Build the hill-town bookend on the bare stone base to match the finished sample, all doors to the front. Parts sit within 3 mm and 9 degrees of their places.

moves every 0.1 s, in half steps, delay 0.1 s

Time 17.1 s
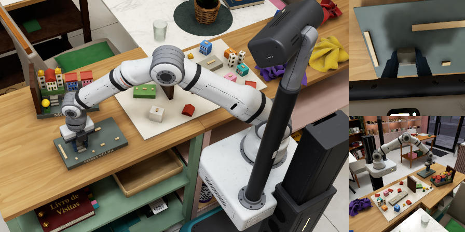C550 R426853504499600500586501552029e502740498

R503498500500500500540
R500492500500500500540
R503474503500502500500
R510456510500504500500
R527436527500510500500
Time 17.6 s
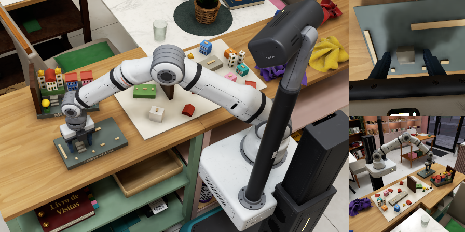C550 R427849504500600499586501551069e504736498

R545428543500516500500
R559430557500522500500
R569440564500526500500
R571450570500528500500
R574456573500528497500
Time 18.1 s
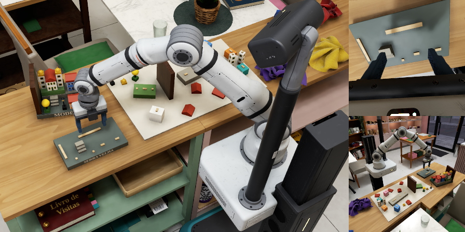C550 R441832518499600499594501534078e518719505

R577460576500528497500
R580464576501530499500
R580468576500530500500
R580472576500530500500
R578474577501530499500
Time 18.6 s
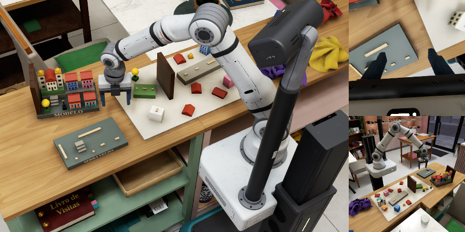C550 R461822538499600499600501508078e534708513

R578474577501530499500
R578476577501530499500
R580478579501530499500
R580480579500530500500
R581482577500530500500
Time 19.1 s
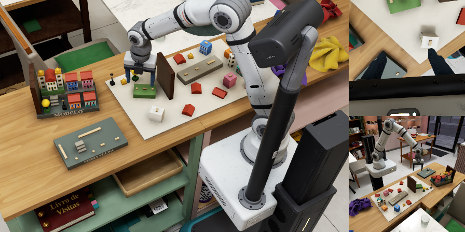C550 R482816559499600500598501480078e548702519

R581484577500530497500
R580486579500530497500
R580492579501530499500
R581496580501530499500
R581502580501530499500
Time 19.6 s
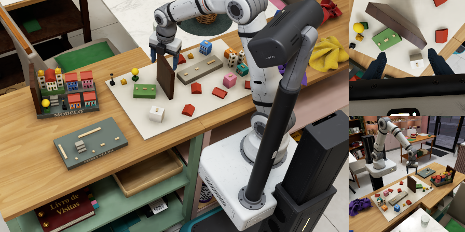C550 R504813580499600500589501453078e558700526

R581508580501530499500
R580518579501530499500
R577528576500530500500
R573542572500528500500
R569556567501526499500
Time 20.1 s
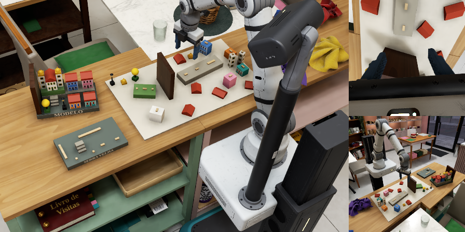C550 R525818601499600500572501431078e564704537

R559574557501522499500
R548586546501518499500
R532592533501512499500
R518586519503506500500
R507566507
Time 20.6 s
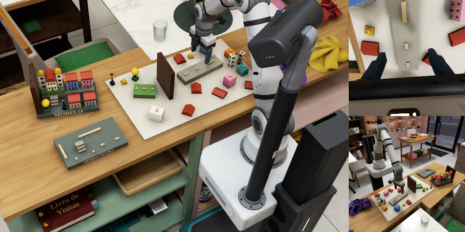C550 R538839613500600500560500420078e563715554

R504544501
R503522500500500500500
hold
hold
hold
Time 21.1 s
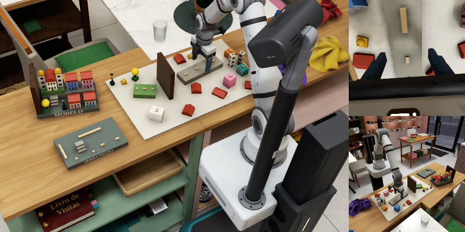C550 R539847614499600500560501420078e562718557

hold
R500510500
R500524500
R500534500
R500536500
R500530500
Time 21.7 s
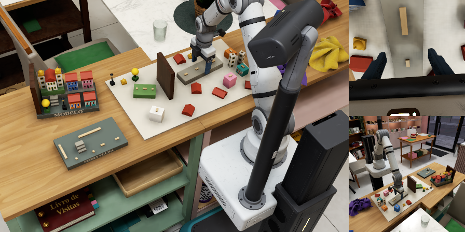C550 R539852614499600500560501420078e561721560

R500522500
hold
hold
hold
hold
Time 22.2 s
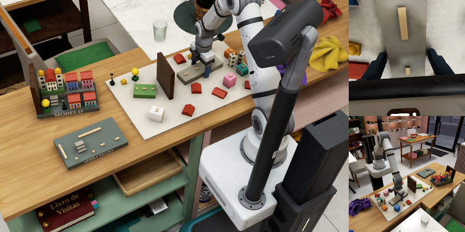C550 R539856614499600500560501420078e560723561

R500500500500502500460
R500500500500502500460
R500500500500500500460
R500500500500498500460
R500500500500500500460
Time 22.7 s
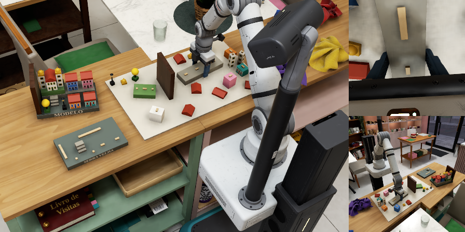C550 R539856614499600500559501419061e560723561

R500500500500500500490
R500496500500500500490
R501476499500500500490
R501452499
R500422500
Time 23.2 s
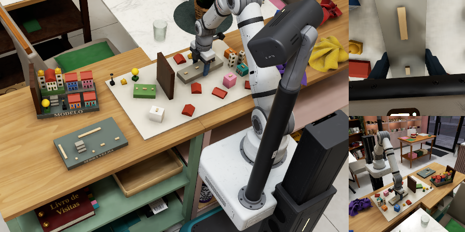C550 R539852614499600500559501419061e561720559

R499402499
R497390497500498500500
R493388493500494500500
R480392483500484500500
R465402470500472500500
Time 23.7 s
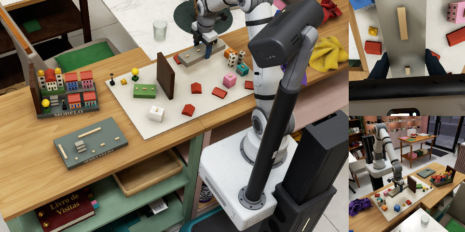C550 R537824612499600501564501423061e566707544

R448418456500458500500
R437436447499450499500
R430456440497442500500
R424470434499438501500
R423482433500438500500
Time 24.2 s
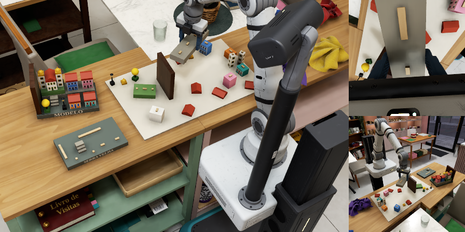C550 R520808598499600500592501461061e563701531

R422490431500436500500
R420498433499436501500
R420504433499436501500
R420510433500436500500
R422514434500436500500
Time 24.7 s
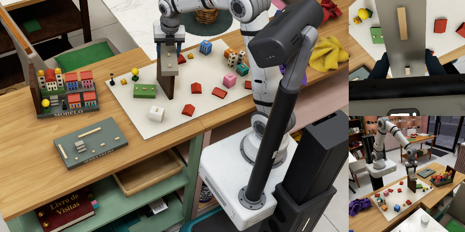C550 R499809580500600500598500519061e556700524

R423516433499436501500
R423518433499436501500
R423520433500436500500
R423522433500438500500
R423524436499438501500
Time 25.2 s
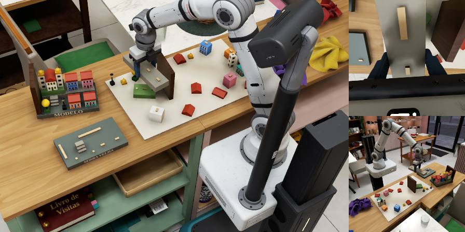C550 R478814562500600500570500571061e544704520

R424524434499438501500
R423526436499438501500
R424528434500438500500
R424530434500438500500
R424532434500438503500
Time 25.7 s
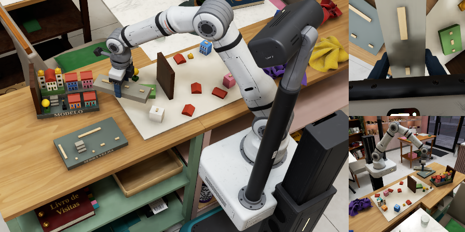C550 R458822544501600500519500598061e530712515

R426536436500440503500
R429542438499442501500
R429548441500442500500
R433554443500446500500
R444560451500454500500
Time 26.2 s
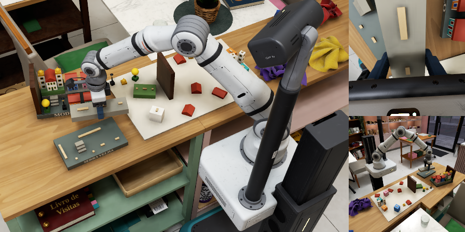C550 R438834527501600500466500594061e514724509

R458562463499464501500
R473552478500478503500
R489538491500490503500
R497518497
hold
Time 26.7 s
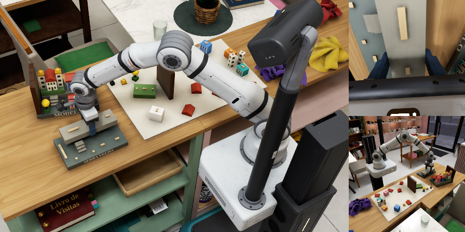C550 R432846522500600500448500586061e507733507

hold
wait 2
R501508499
R503516497501500499500
R501520499
R500518500
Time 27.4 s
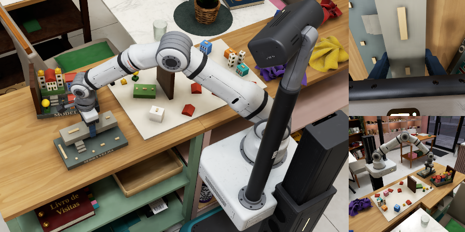C550 R432848522500600500449500586061e506735507

R501514501
R500510500
R501508499
R500508500
hold
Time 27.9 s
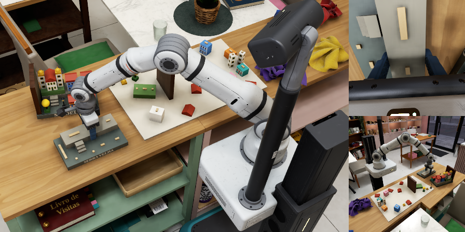C550 R432852522500600500449500586061e505737507

R500502500
hold
hold
R500502500500500500510
hold
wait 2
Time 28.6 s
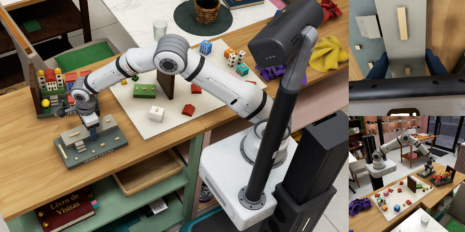C550 R432853522500600500449500586071e505737507

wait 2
R501488501
R504466501
R510440507
R518420516
R535412527500498500500
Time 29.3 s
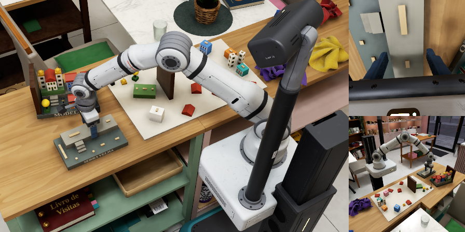C550 R433844523500600500449500586071e509730508

R550414540
R563426553500498500500
R570438560499496499500
R576450563
R580460565501496499500
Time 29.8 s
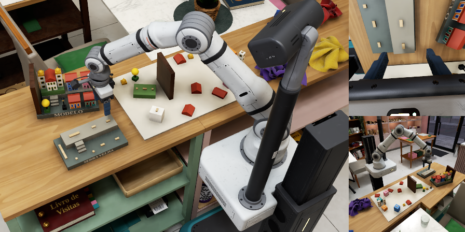C550 R448824536500600500446500584071e526714512

R583468567
R583474570500496500500
R584478572
R585484570500496497500
R585488570
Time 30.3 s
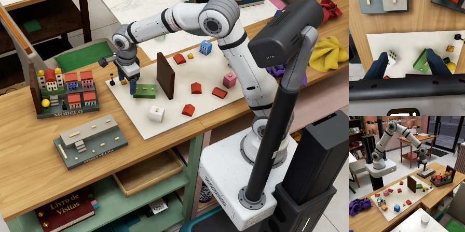C550 R471817554499600500444500583071e541705518

R584490572501496499500
R585492573500496500500
R587496572500496500500
R585498570
R585500570501496499500
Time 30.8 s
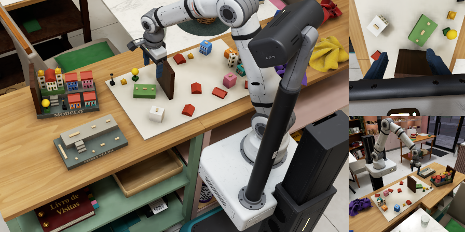C550 R494815573500600500441500581071e552702524

R584500572
R585502573501496499500
R587504572
R585506570500496500500
R585506570500496500500
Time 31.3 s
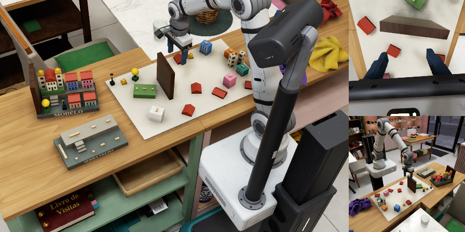C550 R517815592500600500439500579071e561702532

R584508572
R584510572501496499500
R585510573
R587512572501496499500
R585516570500496500500
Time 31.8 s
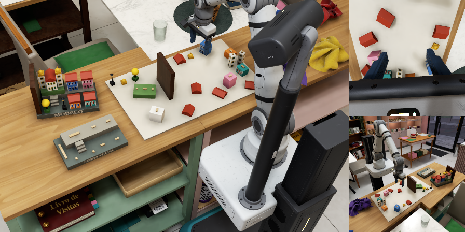C550 R540818612500600500436500577071e569705542

R583520570500496500500
R583524570
R583530570501496499500
R581538566
R571548559501498499500
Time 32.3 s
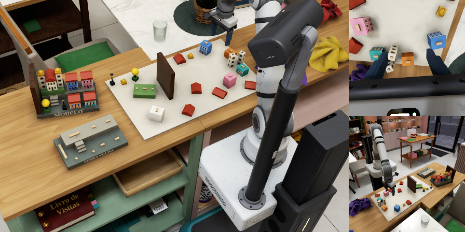C550 R562824630500600500433500574071e577714556

R557558547501498499500
R538556533
R520546517
R506528506
R501512501
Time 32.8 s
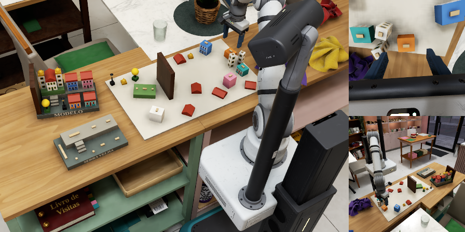C550 R573838640500600500432500573071e581723566

hold
hold
hold
R500500497500498500480
hold
hold
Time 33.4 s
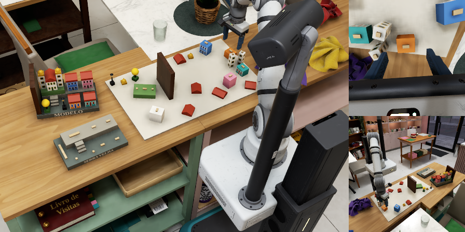C550 R573839640500600500432500573071e581723566

hold
hold
hold
R500506500500502500500
R503518500500506500500
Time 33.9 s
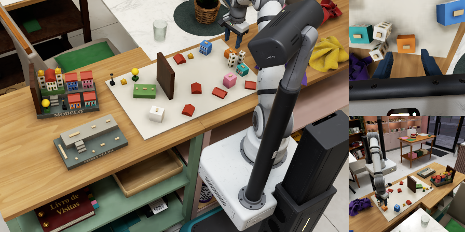C550 R573839640500600500432500573051e581723566

R503532500500508500500
R501544499
R500550500
R500548500
R500542500
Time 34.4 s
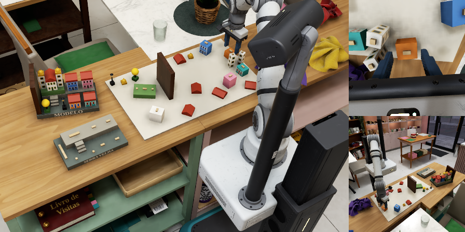C550 R574849640500600500435500576051e580729571

R500530500
R500518500
hold
hold
hold
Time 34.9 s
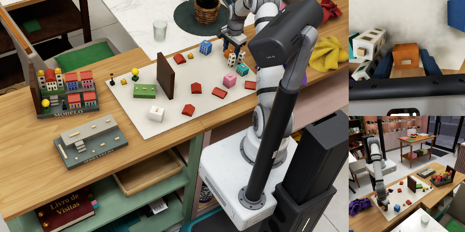C550 R574855640500600500435500576051e580731573

R500500500500500500460
R500500500500500500460
R500500500500500500460
R501500499500500500460
R501500499500500500490
R500500500500500500490
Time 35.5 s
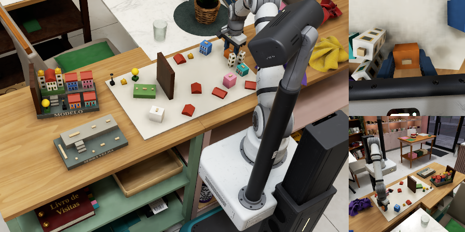C550 R574855640500600500435500576040e580731573

R499488499500500500490
R499466499
R496436496500502500500
R492412491500504500500
R483400483500506500500
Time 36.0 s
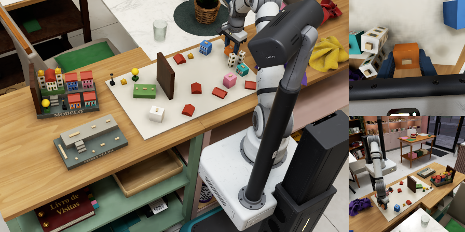C550 R573845639500600501435500576040e580724567

R475396474500510500500
R465400464500514500500
R455408454499516501500
R447420443497520500500
R438432434499524499500
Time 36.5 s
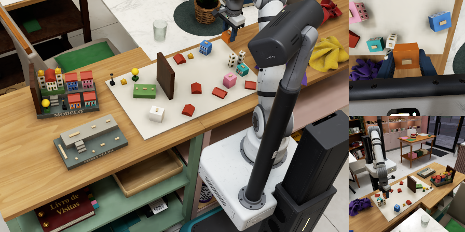C550 R564819630500600501445499583040e577709550

R431444430500526500500
R427454426499528501500
R426466424499530501500
R423474421499530501500
R422482420499530501500
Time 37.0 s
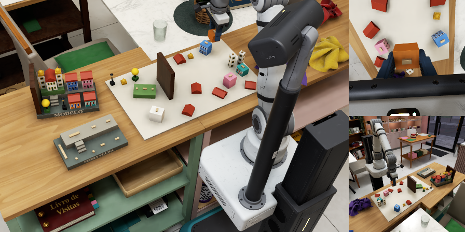C550 R545807611500600501468499595040e572700533

R423488419499530501500
R422496417500532500500
R420500419500532500500
R420502419499530501500
R422506420499530501500
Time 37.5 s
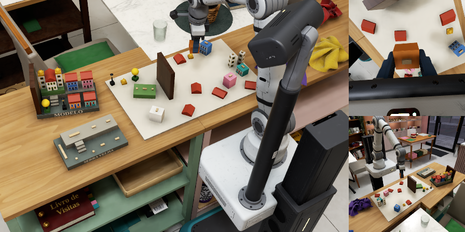C550 R524805589500600501496499600040e567696522

R422510420499530501500
R422512420499530501500
R422514420499532501500
R422518420499532501500
R420518419500530500500
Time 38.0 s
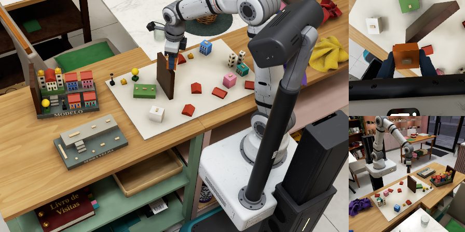C550 R503808567500600500525500597040e560696515

R422520420500530500500
R422522420499530501500
R422524420499530501500
R420524421499530501500
R422526423499530501500
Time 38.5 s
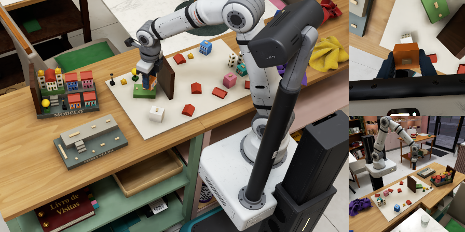C550 R483813546500600500551499586040e548700511

R423530421499530501500
R423534421499530501500
R423536424500530503500
R424542426500528503500
R429548427499528501500
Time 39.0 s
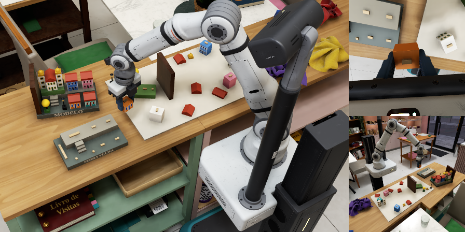C550 R462822525500600500572500569040e532707505

R431558430500526500500
R438566440500522500500
R451572453499518501500
R468566470499512501500
R486552486500506503500
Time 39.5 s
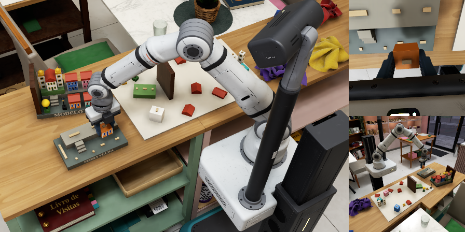C550 R447839509500600500585500553040e516720500

R496530496
R500512500500500500500
hold
hold
hold
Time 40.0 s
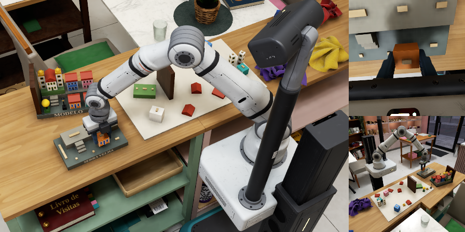C550 R446844508500600500586500551040e514723500

R500508500
R500518500
R500522500
R500520500
R500516500
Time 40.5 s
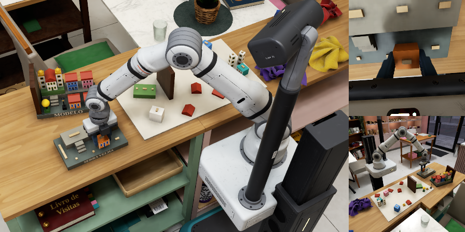C550 R446848508500600500586500552040e512725500

R500512500
R500510500
R501508499
hold
hold
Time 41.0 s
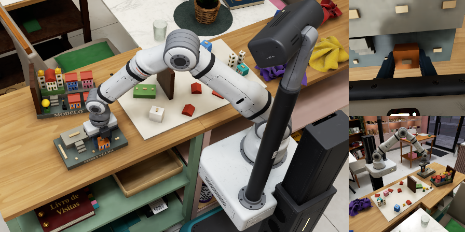C550 R446851508500600500586500551040e511726500

R500502500500500500511
hold
hold
hold
R500488500
R500466500
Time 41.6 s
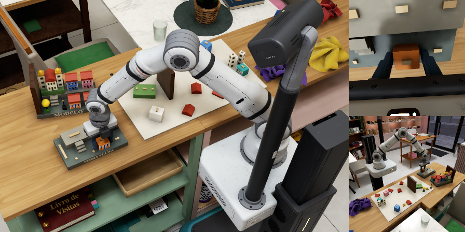C550 R446851508500600500586500551051e512726500

R506448503
R515440510
R532444524
R555452544
R574464556500498500500
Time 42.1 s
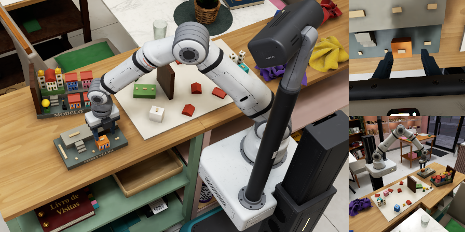C550 R451838511499600500586501552051e522716502

R583474565
R587482566
R586486567500498497500
R587488566
R587492566501498499500
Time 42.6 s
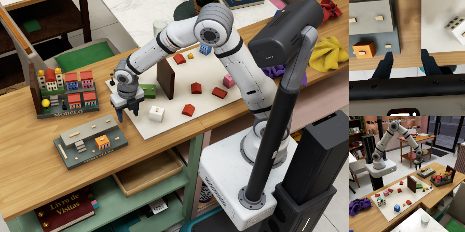C550 R473832529500600500585501553051e537706509

R587494566
R587496569500498500500
R586498567
R587498566501498499500
R586498567501498499500
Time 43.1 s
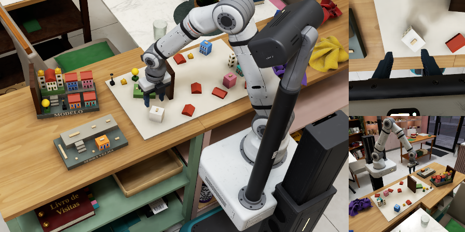C550 R496831547499600500584501554051e550700516

R587500569
R587502569501498499500
R588502567
R587502566501498499500
R586504567
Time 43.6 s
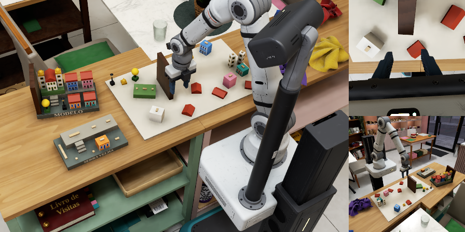C550 R519831565499600500583501556051e560699523

R587504569499498499500
R587504569
R587506569501498499500
R587508569
R585508570501498499500
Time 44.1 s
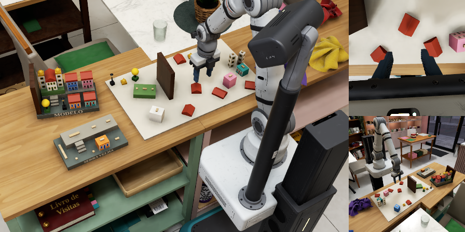C550 R543832582499600500582501557051e570700533

R585508570
R587512569501498499500
R587514569501498499500
R585516570501498499500
R584520569501498499500
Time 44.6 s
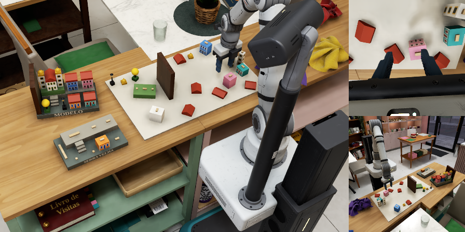C550 R566835601499600500581501558051e579705544

R579528563
R570534557
R553534543500498500500
R531532526
R513524510
